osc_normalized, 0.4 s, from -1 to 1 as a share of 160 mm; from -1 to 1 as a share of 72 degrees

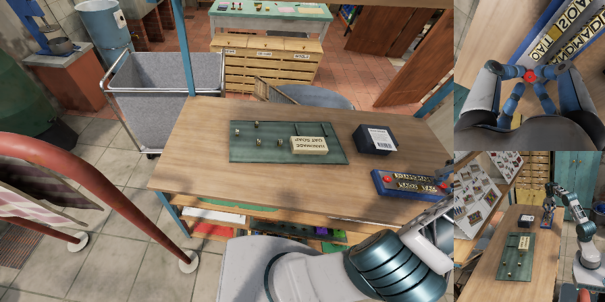R 436 -548 65, 0 0 -100, 99 -10 0, 30, tips 0 -24 157, 25 0 157, 0 25 158, -24 0 158. Base. Camera 13 174 651, 60 9 -79, 15 -99 0

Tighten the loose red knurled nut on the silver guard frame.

[0.004, 0.001, 0.002, 0.000, -0.001, 0.698, 0.63, 0.000, 0.000, 0.000, 0.000, 0.000, 0.000, 0.000, 0.000, 0.000, 0.000, 0.000, 0.000, 0.000, 0.000, 0.000]
